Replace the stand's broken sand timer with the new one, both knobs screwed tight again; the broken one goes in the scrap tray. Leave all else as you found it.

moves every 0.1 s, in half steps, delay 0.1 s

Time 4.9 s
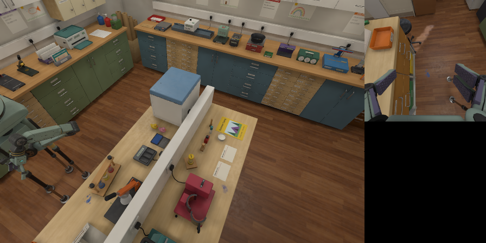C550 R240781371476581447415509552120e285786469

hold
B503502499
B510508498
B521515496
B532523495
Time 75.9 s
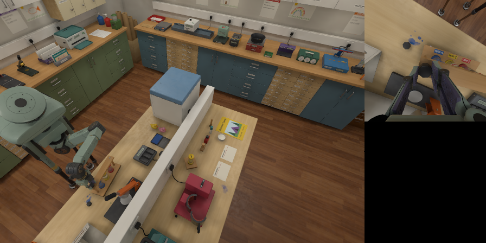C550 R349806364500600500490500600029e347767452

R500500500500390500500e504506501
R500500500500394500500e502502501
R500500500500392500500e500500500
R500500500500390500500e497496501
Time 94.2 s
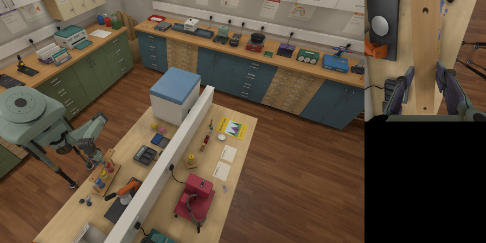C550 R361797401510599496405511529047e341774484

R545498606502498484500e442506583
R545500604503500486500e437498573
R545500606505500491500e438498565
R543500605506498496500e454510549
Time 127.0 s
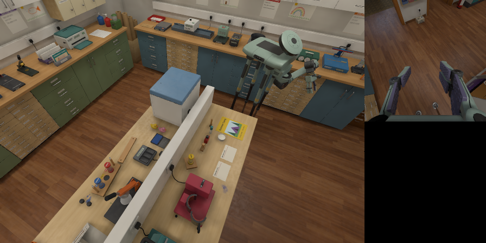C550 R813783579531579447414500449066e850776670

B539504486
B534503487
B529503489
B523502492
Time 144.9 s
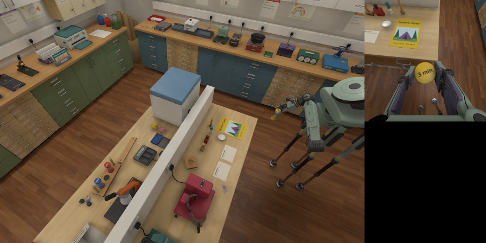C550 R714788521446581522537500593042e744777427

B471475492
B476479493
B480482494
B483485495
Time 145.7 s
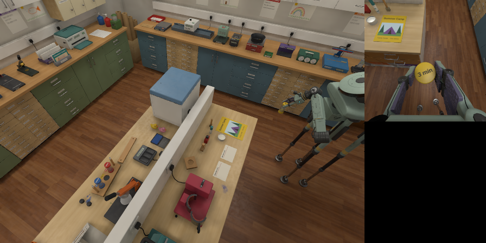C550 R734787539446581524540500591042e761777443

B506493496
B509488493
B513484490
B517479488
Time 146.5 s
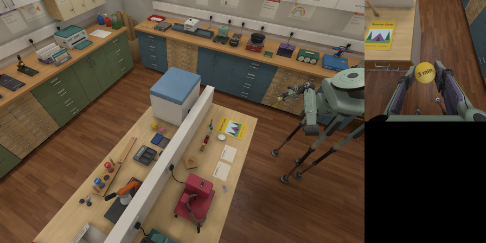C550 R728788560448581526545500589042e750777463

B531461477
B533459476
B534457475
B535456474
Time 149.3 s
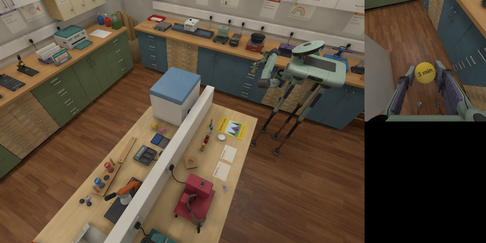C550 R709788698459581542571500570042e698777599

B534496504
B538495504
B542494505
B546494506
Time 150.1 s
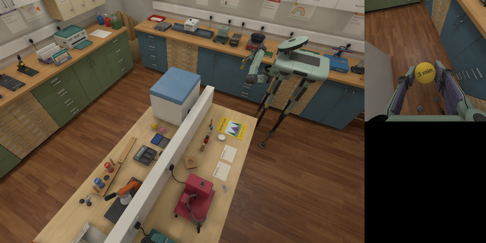C550 R679787716458581540569500572042e671777617

B563492508
B565492508
B568492508
B570491508
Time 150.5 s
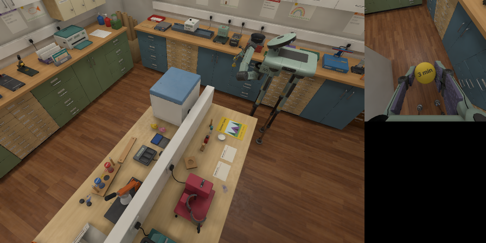C550 R655787729457581539568500574042e650777629

B571491508
B573491509
B574491509
B575491509
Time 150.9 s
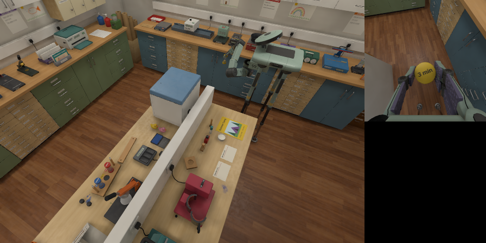C550 R628788743456581538566500575042e625777644

B577491509
B577491509
B576491509
B577491509
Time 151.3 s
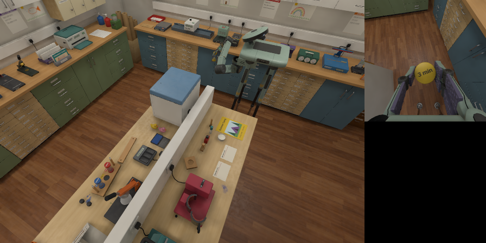C550 R599788758455581537564500577042e599777658

B577490509
B578490510
B576491510
B575491509
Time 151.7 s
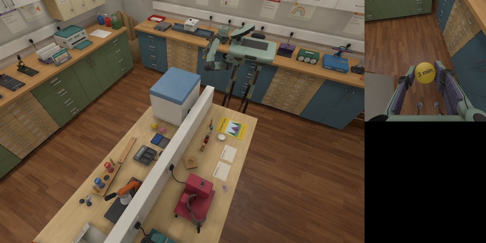C550 R569788771454581536562500579042e572777672

B573491508
B571491508
B570492509
B567492508
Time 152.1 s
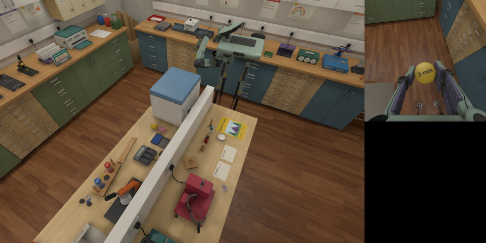C550 R541787784453581535560500580042e546777684

B563492508
B562492508
B560493507
B556493506
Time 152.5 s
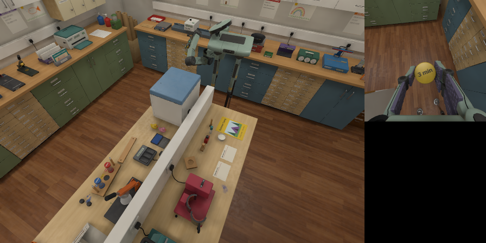C550 R515788794452581534558500582042e522777695

B552493506
B549494506
B545495506
B542495505
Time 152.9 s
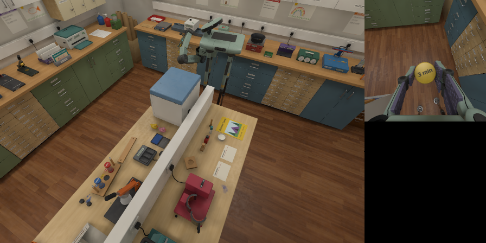C550 R493788802452581533556500583042e503777703

B538495504
B534495504
B529496504
B524497503
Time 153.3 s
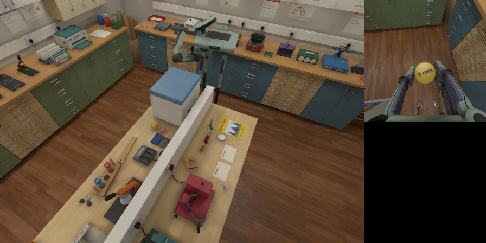C550 R478788808451581532555500584042e489777709

B520498502
B516498502
B511499502
B506499501
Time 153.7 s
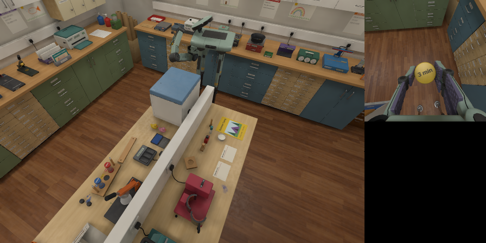C550 R469788810451581532554500584042e481777712

hold
B503499501
B507499504
B512499507
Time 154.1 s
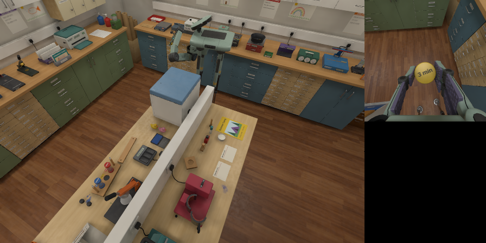C550 R468788811451581532554500584042e479777712

B516498509
B520498512
B524497514
B528497517
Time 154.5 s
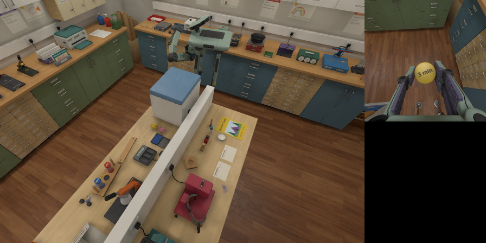C550 R461788810450581530552500585042e475777712

B532496519
B535496521
B539495523
B543495526
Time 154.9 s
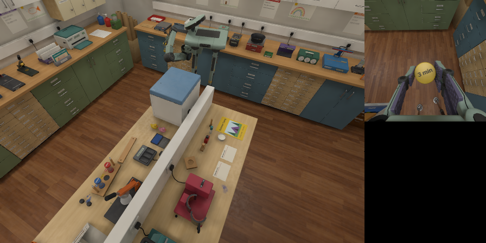C550 R446788809448581528547500588042e466777711

B546495528
B550495530
B553495531
B555494533
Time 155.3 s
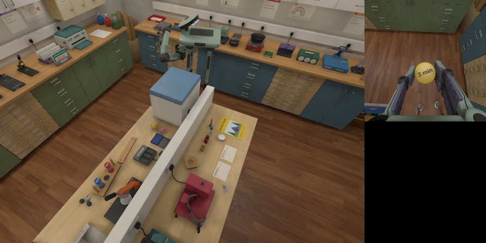C550 R425788805446581523540500592042e452777709

B558494535
B562494537
B563494538
B565493539
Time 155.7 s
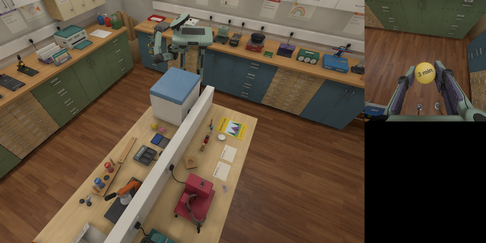C550 R398788797444581518530500595042e435777705

B569493541
B571493542
B573493544
B573493544
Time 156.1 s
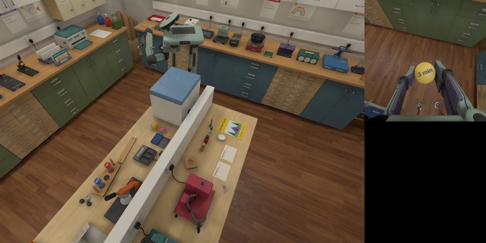C550 R369788785443581511519500598042e416777698

B575493545
B576493545
B578493546
B577493546
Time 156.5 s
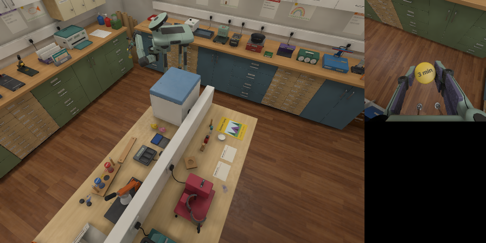C550 R338788768442581503506500600042e396777688

B578493547
B578493547
B578493546
B578493546
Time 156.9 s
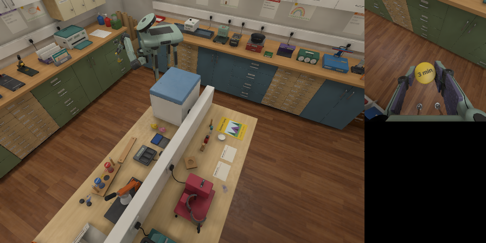C550 R308788746442581495492500600042e377777674

B576493545
B575493545
B576493546
B574493544
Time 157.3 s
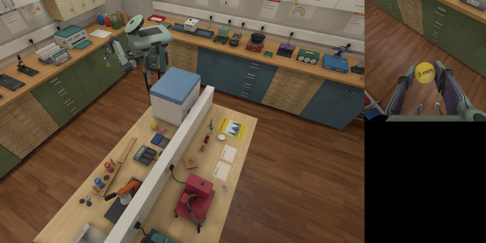C550 R282787720443581487479500598042e360777658

B573493544
R502498501 B572493543
B568493541
B569493541
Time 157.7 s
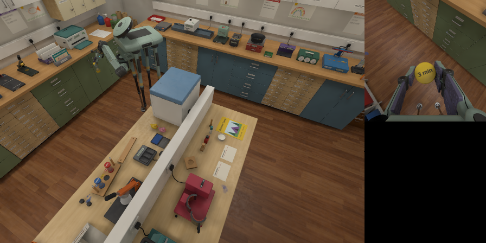C550 R261788692445581481466500594042e347777641

B567494540
B563494537
B560494536
B558494535
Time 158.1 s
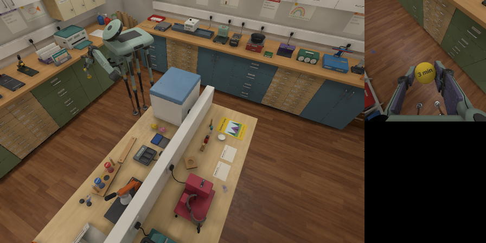C550 R245788665448581474456500590042e336777624

B554494533
B551494530
B549495529
B546495528
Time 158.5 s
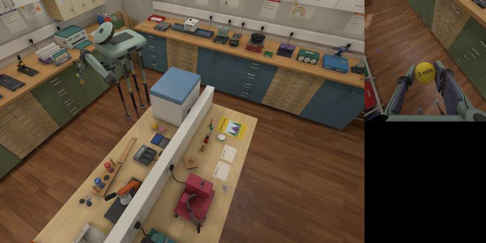C550 R234788642450581469447500585042e329777610

B541495525
B537496522
B534496520
B530496518
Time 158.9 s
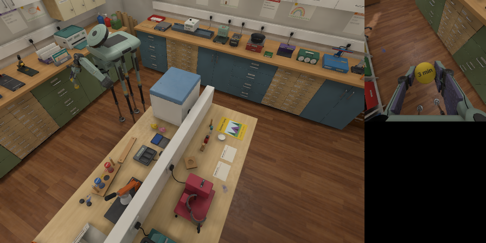C550 R228787623453581465441500581042e324777598

B526497516
B523497514
B519498511
B514498508
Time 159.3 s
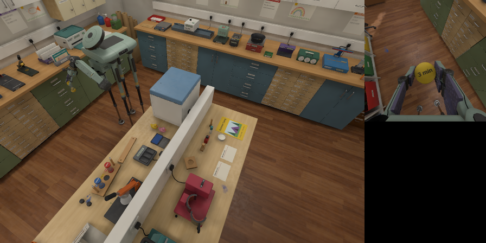C550 R224788610455581463437500578042e321777590

B509499506
B505499504
B503500502
B505499502
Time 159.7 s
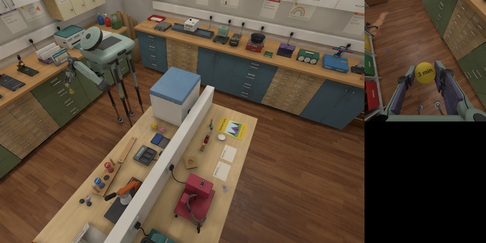C550 R223788605455581462436500576042e321777587

B510498506
B517496511
B524494515
B530493519
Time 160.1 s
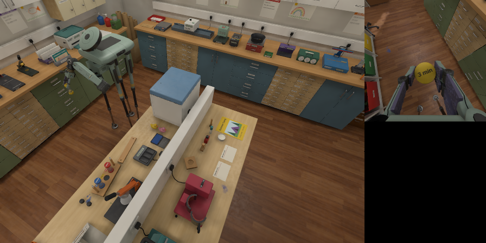C550 R222787601456581461434500575042e320777585

B535492522
B541491526
B546490529
B552490533
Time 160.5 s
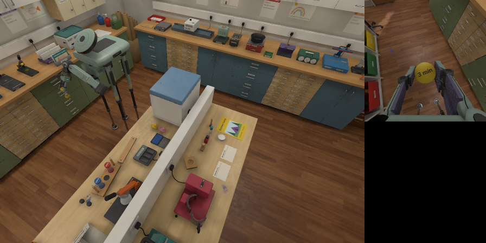C550 R218787586458581459430500571042e317777576

B555489535
B560488538
B562487540
B565487541
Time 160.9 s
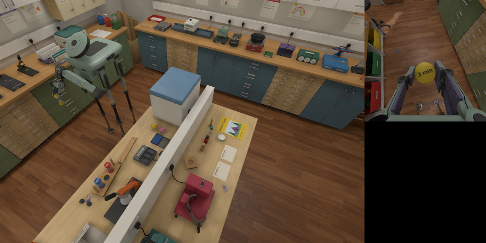C550 R214787560463581455423500563042e313777560

B568486543
B571486545
B574485547
B574486546
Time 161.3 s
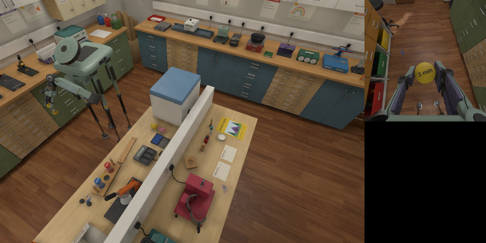C550 R212787529469581450415500553042e311777542

B573486546
B573486547
B573485547
B572485546
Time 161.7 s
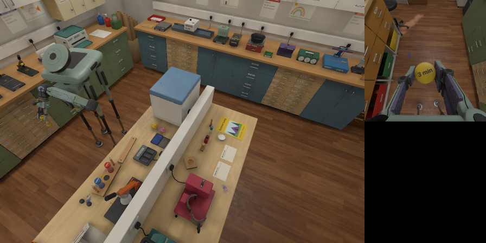C550 R215788495476581447409500541042e311777521

B571486545
B569487543
B565487541
B562487539
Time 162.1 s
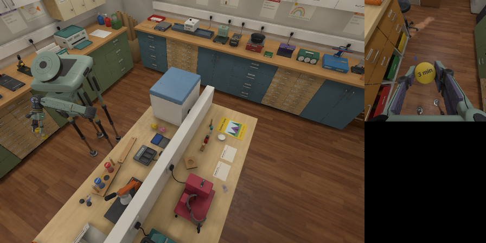C550 R222788462483581444404500528042e314777501

B558488537
B554489535
B550490532
B545490528
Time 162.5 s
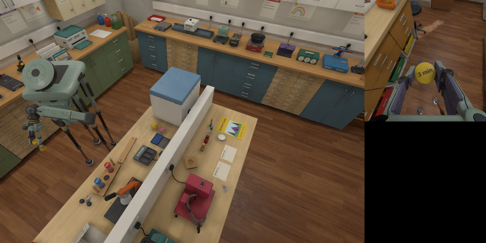C550 R231788436490581443402500518042e318777485

B540491526
B535492523
B528494518
B522495514
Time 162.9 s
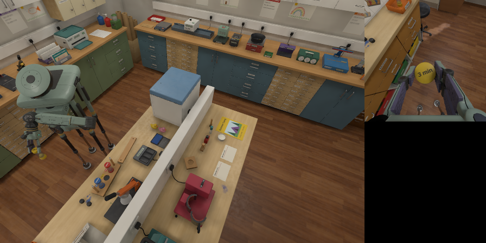C550 R239788419494581442401500510042e322777474

B516496510
B510497506
B505499503
B504497507
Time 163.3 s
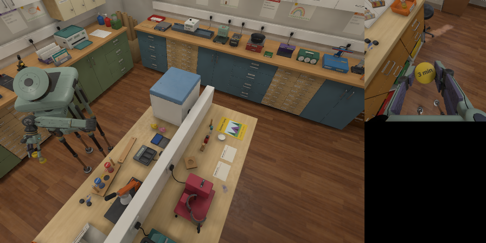C550 R243788412496581442400500507042e324777470

B506493515
B511488526
B517483537
B522479546
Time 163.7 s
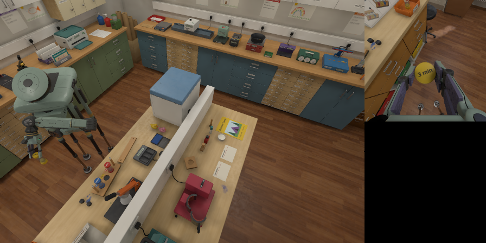C550 R246787410498581441400500503042e325777471

B526476555
B529473563
B532470569
B534468572
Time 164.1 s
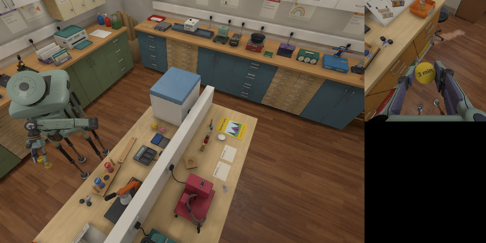C550 R259787401507581442401500487042e327777474

B536467576
B538466580
B538466580
B537466579
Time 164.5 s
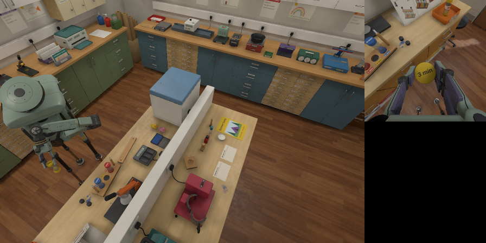C550 R279788393520581445406500466042e330777479

B536467577
B535468575
B532471569
B529473563
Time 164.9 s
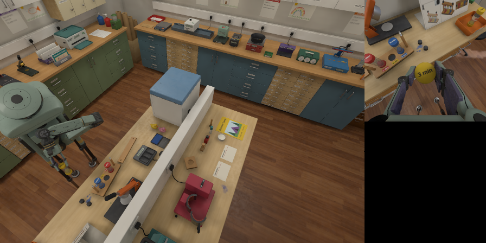C550 R301788390532581451416500446042e331777485

B526476555
B522479547
B517483537
B512487528
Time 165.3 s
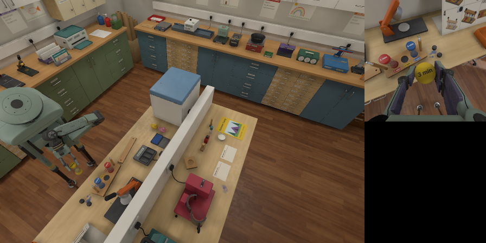C550 R318788391539581457426500432042e332777489

B507493517
hold
hold
hold
